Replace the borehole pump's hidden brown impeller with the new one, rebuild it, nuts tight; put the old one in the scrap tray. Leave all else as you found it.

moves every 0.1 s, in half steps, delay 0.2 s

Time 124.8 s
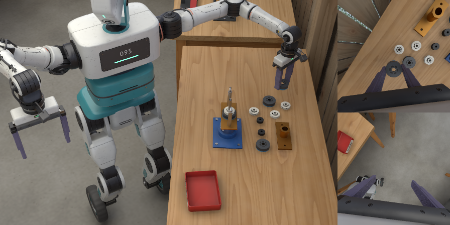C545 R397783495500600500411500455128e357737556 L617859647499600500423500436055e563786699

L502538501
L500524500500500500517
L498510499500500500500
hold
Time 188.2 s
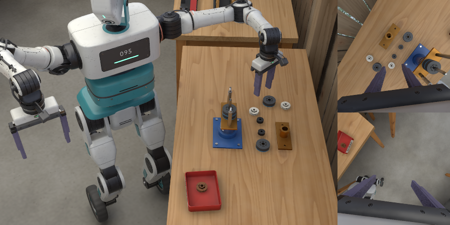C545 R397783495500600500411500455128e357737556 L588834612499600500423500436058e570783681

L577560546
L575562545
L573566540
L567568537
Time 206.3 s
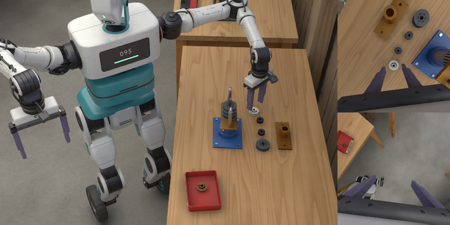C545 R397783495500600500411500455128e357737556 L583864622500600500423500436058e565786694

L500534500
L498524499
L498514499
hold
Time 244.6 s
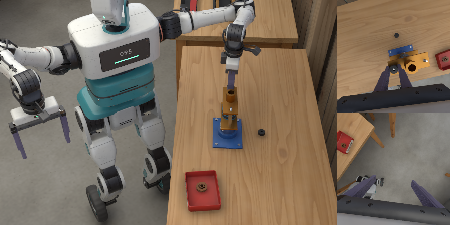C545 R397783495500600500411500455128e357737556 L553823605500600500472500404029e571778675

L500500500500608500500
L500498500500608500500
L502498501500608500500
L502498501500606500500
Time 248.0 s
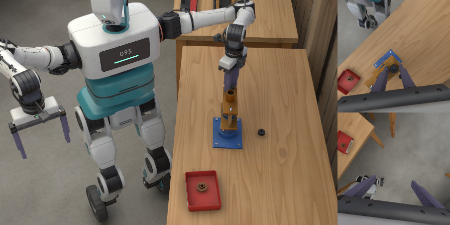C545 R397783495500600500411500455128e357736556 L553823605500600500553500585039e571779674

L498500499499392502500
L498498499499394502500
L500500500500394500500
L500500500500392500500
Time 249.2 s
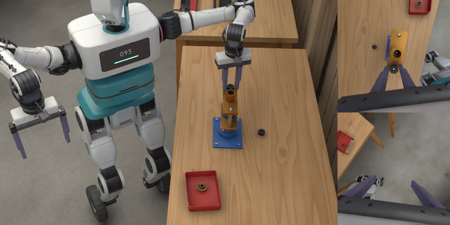C545 R397783495500600500411500455128e357737556 L553823605500600500405500469039e571778675

L500500500500392500500e499494502
L500500500500392500500
L500500500500392500500
L500502500500392500500
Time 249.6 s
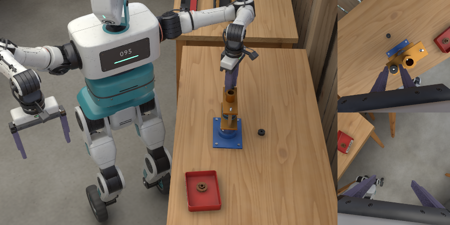C545 R397783495500600500411500455128e357737556 L553823605500600500458500409039e571778675

L500500500500392500500
L500500500500394500500e499492504
L500500500500394500500
L500498500500400500500
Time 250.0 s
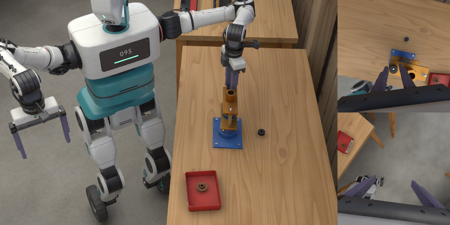C545 R397783495500600500411500455128e357736556 L553823605500600500538500407039e571777675

L500500500500438500500
L500500500500478500500
hold
L500500500500500500462
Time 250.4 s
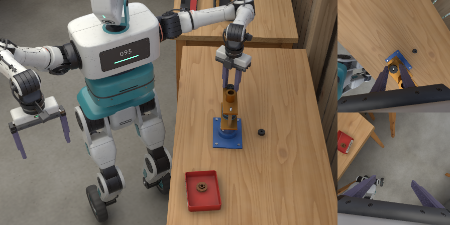C545 R397783495500600500411500455128e357737556 L553823605500600500582500443039e570777675

hold
hold
hold
hold
hold
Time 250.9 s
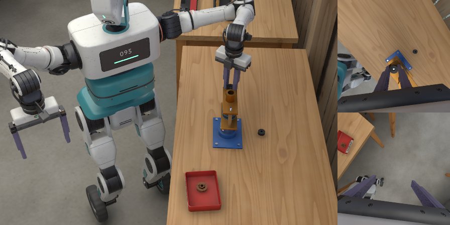C545 R396783495500600500411500455128e357737556 L553823605500600500582500443027e570777675

L502500501500508500500
L502500501500546500500
L503500499500586500500
L501500498500604500500
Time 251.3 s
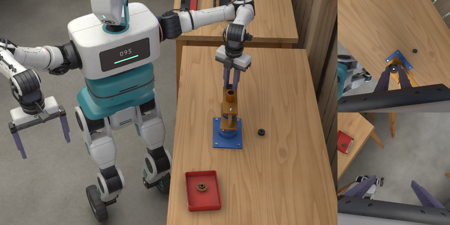C545 R396783495500600500411500455128e357737556 L553823605500600500578500438027e570777675

L501500498500608500500
L502500501500608500500
L502500501498608499500e498496506
L502500501500608500500
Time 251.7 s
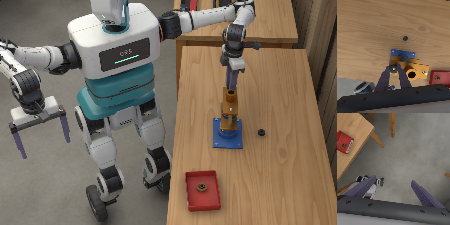C545 R397783495500600500411500455128e357737556 L553823605500600501512501401027e571777675

L503500499500608500500
L501500498498608499500
L503500499500606500500
L502500501500606500500
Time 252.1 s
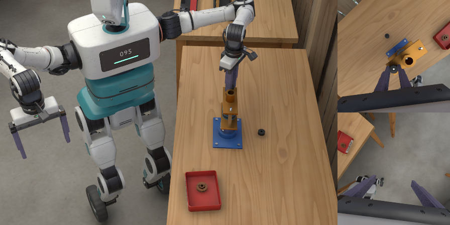C545 R396783495500600500411500455128e357737556 L553823605500600500436500423027e571777675

L502500501498608499500
L502500501500608500500e499498502
L503500499500608500500
L503500499500608500500
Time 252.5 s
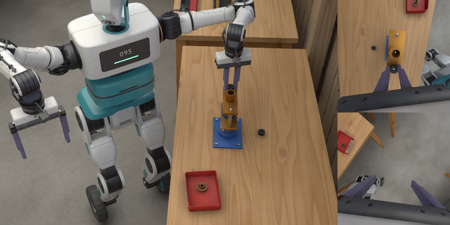C545 R396783495500600500411500455128e357737556 L553823605500600500400500494027e571778675

L502500501500608500500
L502498501500608500500
L502498501500608500500
L503498499500608500500e500498500
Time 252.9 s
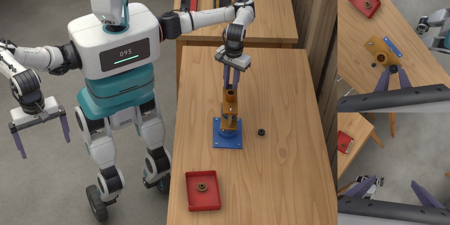C545 R396783495500600500411500455128e357737556 L553824605500600500427500569027e571779675

L503498499500608500500
L503498499500606500500
L503498499500606500500
L502498501500608500500
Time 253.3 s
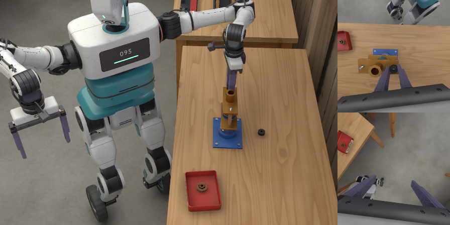C545 R396783495500600500411500455128e357737556 L553824605500600500501500600027e571779675

L503498499500608500500e500498500
L503498499500608500500
L503498499500608500500
L503498499500608500500
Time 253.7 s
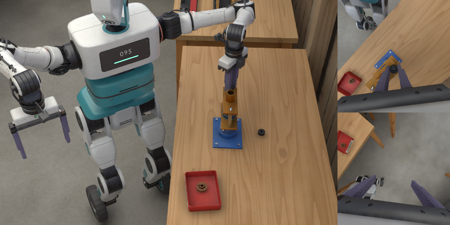C545 R396783495500600500411500455128e357737556 L553824605500600500573500568027e571779674

L503498499500600500511
L503498499500562500500e499494502
L503498499500522500500
hold
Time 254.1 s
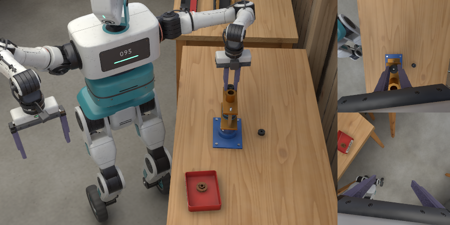C545 R396783495500600500411500455128e357737556 L553824605500600500600500500027e571780674

hold
hold
L497500501
hold
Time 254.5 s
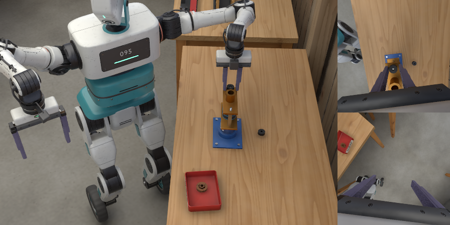C545 R397783495500600500411500455128e357737556 L553823605500600500600500496038e571779674

hold
hold
L500500500500454500500
L500500500500408500500
L500500500500394500500
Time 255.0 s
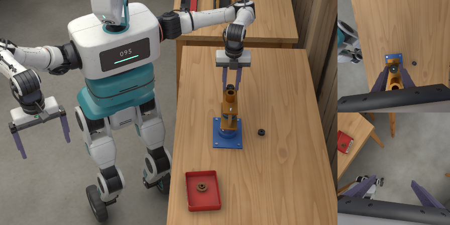C545 R397783495500600500411500455128e357737556 L553823605500600500600500496038e571779674

L500500500500394500500
L500500500500392500500
L500500500500392500500
L500500500500392500500e499496502
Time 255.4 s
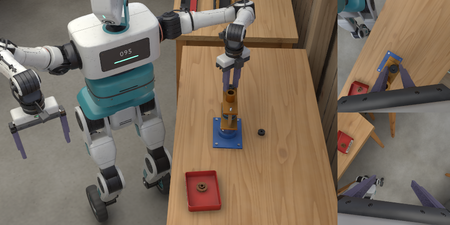C545 R397783495500600500411500455128e357737556 L553823605500600500576500564038e571779674

L500500500500392500500
L500500500498392499500
L500500500498392499500
L500500500499394502500e499494504
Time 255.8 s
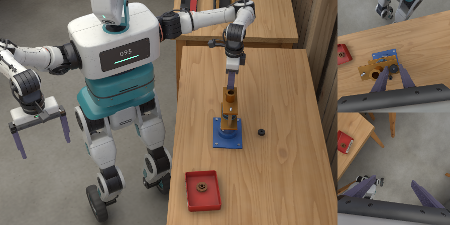C545 R397783495500600500411500455128e357737556 L553823605500600500505500600038e571779674

L500500500499394502500
L500500500500392500500
L500500500500392500500
L500500500500392500500
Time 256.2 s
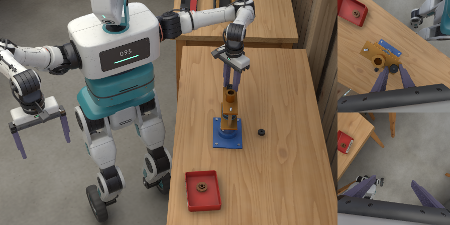C545 R397783495500600500411500455128e357736556 L553823605500600500431500572038e571778675

L500500500500392500500
L500500500500392500500e499492504
L500500500500392500500
L500498500500394500500
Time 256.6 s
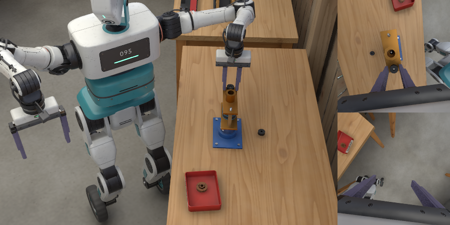C545 R397783495500600500411500455128e357736556 L553823605500600500400500499038e571779675

L500500500500394500500
L500500500500392500500
L500500500500392500500
L500500500500392500500
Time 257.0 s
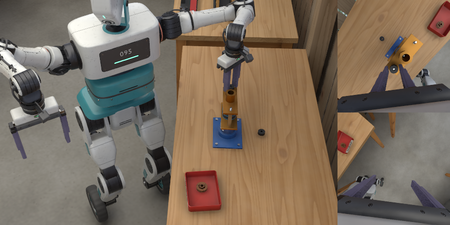C545 R397783495500600500411500455128e357737556 L553823605500600500432500426038e571778675

L500500500500392500500e499490504
L500500500500392500500
L500500500500392500500
L500500500500394500500
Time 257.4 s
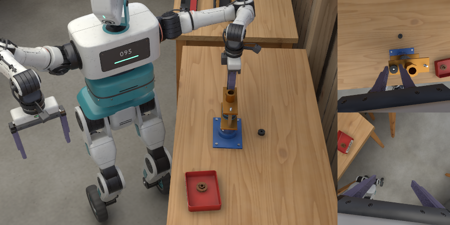C545 R397783495500600500411500455128e357737556 L553823605500600500508500400038e570777675

L500500500500400500500
L500500500500438500500
L500500500500478500500
hold
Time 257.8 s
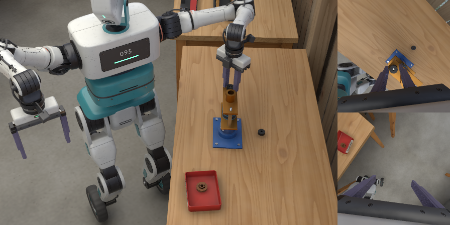C545 R397783495500600500411500455128e357737556 L553823605500600500577500436038e570777675

L500500500500500500462
hold
hold
hold
hold
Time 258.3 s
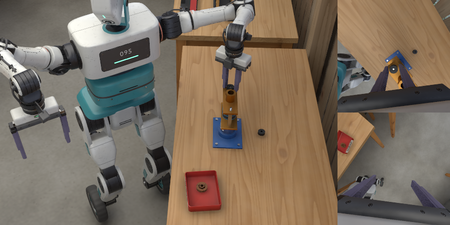C545 R397783495500600500411500455128e357737556 L553823605500600500583500444038e570777675

hold
L501500498500508500500
L501500498500546500500
L501500498500586500500
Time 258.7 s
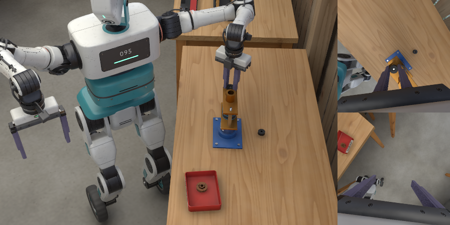C545 R396783495500600500411500455128e357737556 L553823605500600500582500443028e570777675

L501500498500604500500
L501500498500608500500
L500500500500608500500e499498502
L500500500500608500500
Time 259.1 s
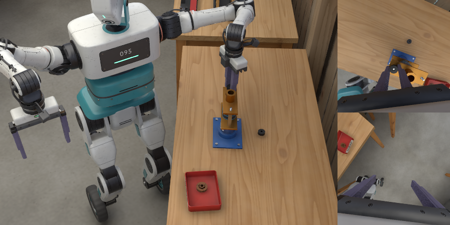C545 R397783495500600500411500455128e357737556 L553823605500600500532500405028e571777675

L500500500500608500500
L500500500500608500500
L500500500500608500500
L500500500500608500500e499498502
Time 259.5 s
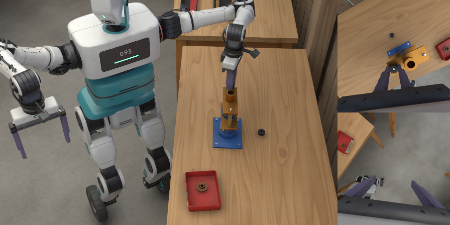C545 R397783495500600500411500455128e357737556 L553823605500600500453500412028e571778675

L500500500500608500500
L500500500500608500500
L502500501500608500500
L502500501500608500500
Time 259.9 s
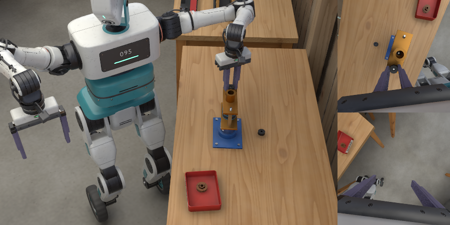C545 R396783495500600500411500455128e357737556 L553823605500600500403500474028e571778675

L502500501500606500500
L502500501500606500500e499496502
L502500501500608500500
L502498501500608500500
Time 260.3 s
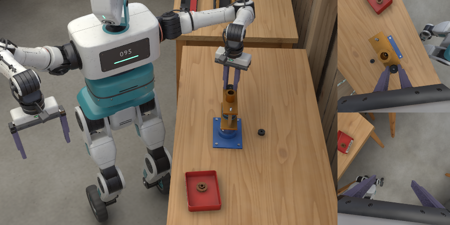C545 R396783495500600500411500455128e357737556 L553823605500600500415500552028e571779675

L502498501500608500500
L502498501500608500500
L503498499500608500500
L503498499500608500500e500496500
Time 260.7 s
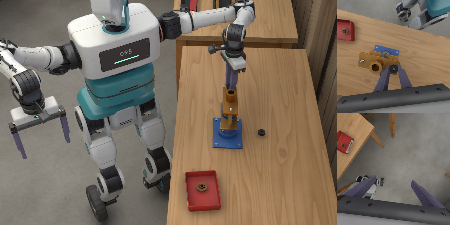C545 R397783495500600500411500455128e357737556 L552824605500600500480500598028e571779675

L503498499500608500500
L503498499500606500500
L503498499498606499500
L503498499498608499500
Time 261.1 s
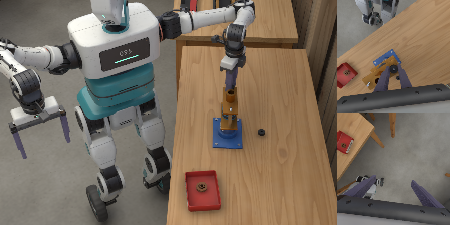C545 R397783495500600500411500455128e357736556 L552824605499600500558500581028e571779675

L503498499498608499500
L503498499498600499510
L501498498498562499500
L501498498498522499500
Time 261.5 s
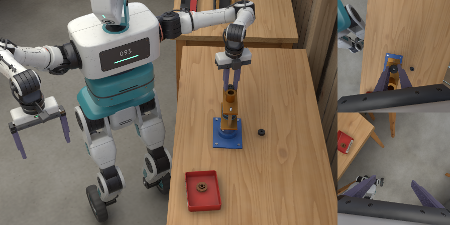C545 R396783495500600500411500455128e357736556 L553824605500600501599500514028e571780674

hold
hold
hold
L500500500500454500500e499492504
L500500500500408500500
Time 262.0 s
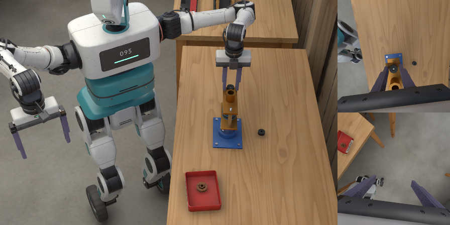C545 R397783495500600500411500455128e357736556 L553823605500600500600500496038e571780674

L500500500500394500500
L500500500500394500500
L500500500499392502500
L500500500499392502500
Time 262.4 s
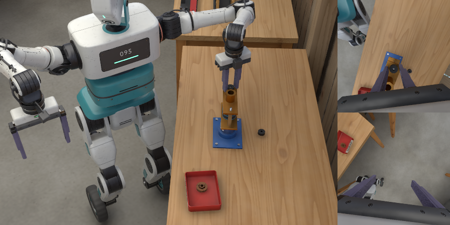C545 R396783495500600500411500455128e357737556 L553823605500600500588500548038e571779674

L500500500500392500500e499494502
L500500500500392500500
L501500498500392500500
L500500500500392500500
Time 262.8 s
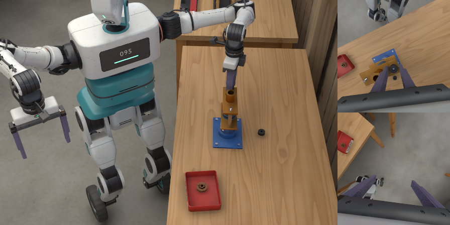C545 R397783495500600500411500455128e357736556 L553823605500600500525500597038e571779675

L500500500500394500500
L500500500500394500500
L500500500500392500500e499496502
L500500500500392500500
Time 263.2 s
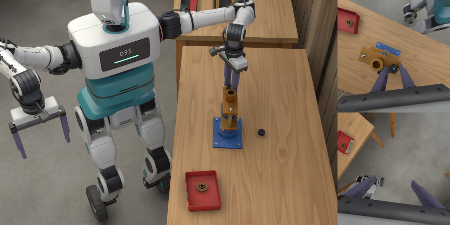C545 R397783495500600500411500455128e357736556 L553823605500600500447500585038e571779674

L500500500498392499500
L500500500498392499500
L500500500500392500500e499494502
L500500500499392502500
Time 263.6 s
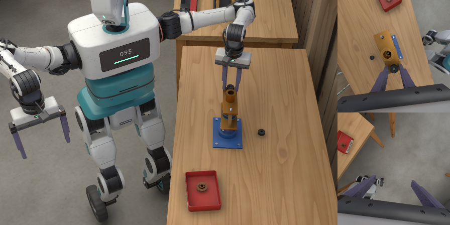C545 R396783495500600500411500455128e357737556 L553823605500600500402500519038e571778675

L500498500500394500500
L500500500500394500500
L500500500500392500500
L500500500500392500500e499494502
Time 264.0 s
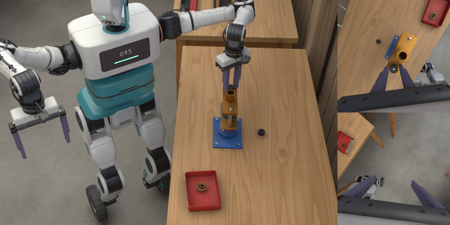C545 R397783495500600500411500455128e357737556 L553823605500600500419500442038e571778675

L500500500500392500500
L500500500500392500500
L500500500500392500500
L500500500500392500500
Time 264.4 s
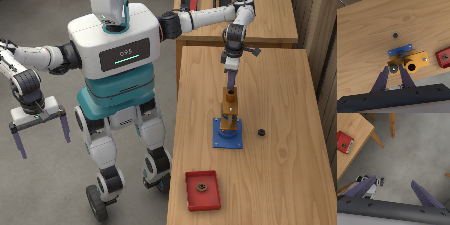C545 R397783495500600500411500455128e357736556 L553823605500600500487500401038e571777675

L500500500500394500500
L500500500500400500500e499492504
L500500500500438500500
L500500500500478500500
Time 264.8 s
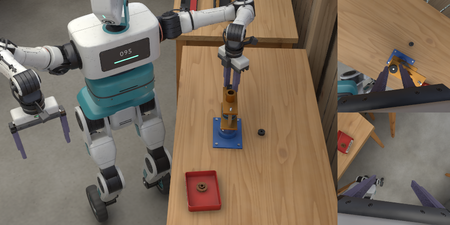C545 R397783495500600500411500455128e357737556 L553823605500600500563500423038e571777675

hold
L500500500500500500462
hold
hold
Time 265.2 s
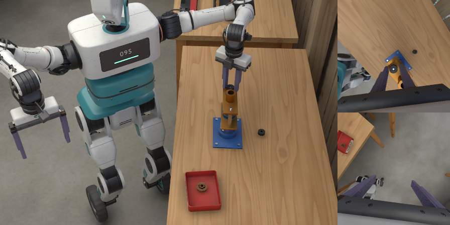C545 R397783495500600500411500455128e357737556 L553823605500600500583500444038e570776675

hold
hold
hold
L501500498500508500500
L500500500500544500500
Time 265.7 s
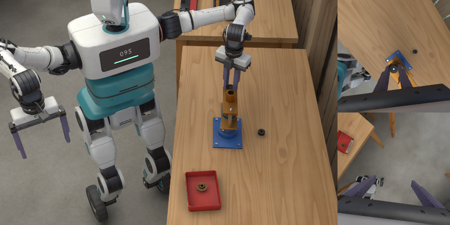C545 R396783495500600500411500455128e357737556 L553823605500600500583500443029e570776675

L502500501500584500500
L502500501500602500500
L503500499500604500500
L501500498500606500500
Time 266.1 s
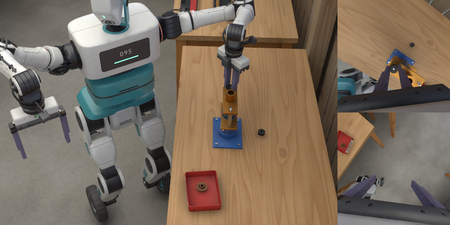C545 R396783495500600500411500455128e357737556 L553823605500600500552500414029e570777675

L501500498500606500500
L500500500500604500500e499496502
L502500501500604500500
L502500501500606500500
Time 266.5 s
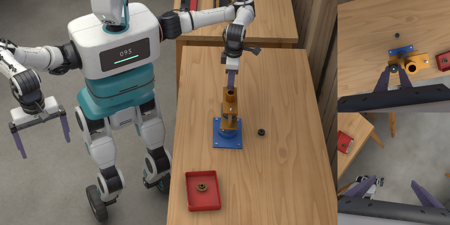C545 R397783495500600500411500455128e357737556 L553823605500600500475500403029e571778675

L502500501500606500500
L503500499500606500500
L503500499500602500500
L502500501500588500500
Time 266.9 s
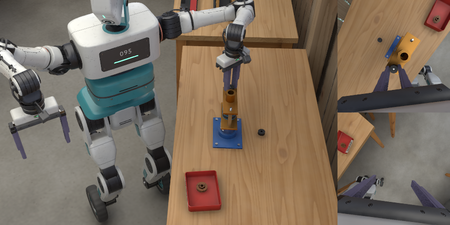C545 R396783495500600500411500455128e357736556 L553823605500600500413500451029e571778675

L502500501500572500500
L502498501500564500500e499498502
L502498501500560500500
L502498501500556500500
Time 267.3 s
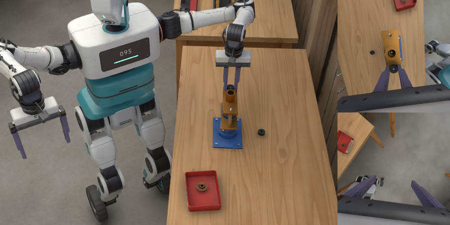C545 R396783495500600500411500455128e357736556 L553823605500600500401500511029e571779675

L502500501500552500500
L503500499500546500500
L501500498500538500500
L501500498501524498500
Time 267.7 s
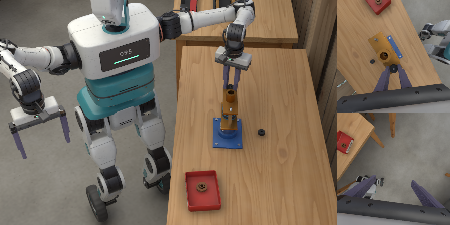C545 R396783495500600500411500455128e357737556 L553823605500600500413500549028e571779675

hold
hold
L502500501498502499511
hold
